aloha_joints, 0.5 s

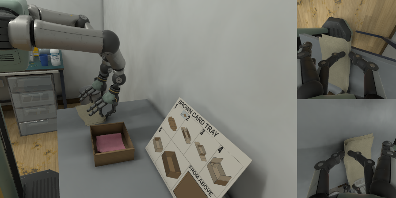R joints 86 5 -125 76 -61 24 -23, 448 -45 31, -36 0 -93, -93 -7 36, 7, tips 0 -15 144, 23 91 138, 0 10 146, -23 91 138. L joints 85 22 -120 88 -66 14 -20, 424 141 31, -35 1 -94, 93 7 -35, 7, tips 0 14 145, 23 -89 139, 0 -10 146, -23 -90 139. Torso joints 791. Base. Camera 222 -1063 670, 39 80 -45, 91 -40 8
[1.475, 0.383, -2.096, 1.542, -1.159, 0.250, -0.356, 0.05, 0.000, 0.014, 0.145, 0.023, -0.089, 0.139, 0.000, -0.010, 0.146, -0.023, -0.090, 0.139, 1.506, 0.092, -2.179, 1.324, -1.072, 0.425, -0.394, 0.06, 0.000, -0.015, 0.144, 0.023, 0.091, 0.138, 0.000, 0.010, 0.146, -0.023, 0.091, 0.138, 0.791, 0.000, 0.000, 0.000]

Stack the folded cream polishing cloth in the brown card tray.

[1.479, 0.374, -2.097, 1.517, -1.163, 0.264, -0.371, 0.23, 0.000, 0.024, 0.145, 0.023, -0.103, 0.129, 0.000, -0.023, 0.146, -0.023, -0.102, 0.130, 1.509, 0.081, -2.186, 1.291, -1.076, 0.446, -0.414, 0.24, 0.000, -0.024, 0.144, 0.023, 0.102, 0.129, 0.000, 0.023, 0.146, -0.023, 0.102, 0.129, 0.792, 0.000, 0.000, 0.000]
